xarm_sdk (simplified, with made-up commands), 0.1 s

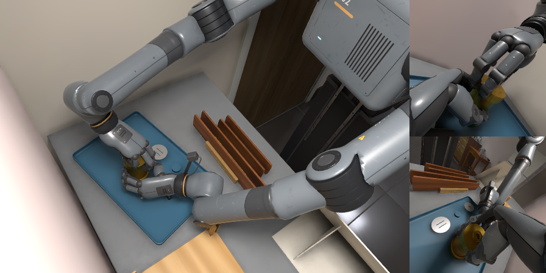R 616 -103 105, 0 -1 -100, -58 81 0, 62, tips 16 6 123, 27 85 125, 6 85 125, -13 40 66. L 616 -101 50, 17 -91 -37, -98 -19 1, 48, tips 17 -14 124, 26 -78 124, 6 -79 125, -14 -43 57. Base. Camera 723 313 832, -35 -45 -82, -87 47 12
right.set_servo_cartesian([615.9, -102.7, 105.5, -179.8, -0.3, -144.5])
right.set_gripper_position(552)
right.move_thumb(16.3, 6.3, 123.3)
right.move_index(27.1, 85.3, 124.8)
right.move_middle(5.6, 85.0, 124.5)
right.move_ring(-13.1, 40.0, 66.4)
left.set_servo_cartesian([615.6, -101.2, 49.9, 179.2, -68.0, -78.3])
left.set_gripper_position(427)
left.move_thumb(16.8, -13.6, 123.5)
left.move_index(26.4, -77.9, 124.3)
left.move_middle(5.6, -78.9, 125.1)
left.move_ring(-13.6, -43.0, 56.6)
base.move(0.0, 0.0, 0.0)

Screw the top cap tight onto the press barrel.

right.set_servo_cartesian([615.2, -102.4, 105.0, -179.7, -0.4, -144.8])
right.set_gripper_position(391)
right.move_thumb(17.9, 25.6, 122.4)
right.move_index(26.5, 78.5, 124.8)
right.move_middle(5.6, 79.2, 123.5)
right.move_ring(-13.1, 40.0, 63.4)
left.set_servo_cartesian([615.4, -101.4, 50.0, 178.5, -68.1, -77.6])
left.set_gripper_position(298)
left.move_thumb(22.6, -54.7, 111.5)
left.move_index(24.4, -56.0, 119.3)
left.move_middle(5.6, -58.1, 119.3)
left.move_ring(-13.5, -43.1, 56.6)
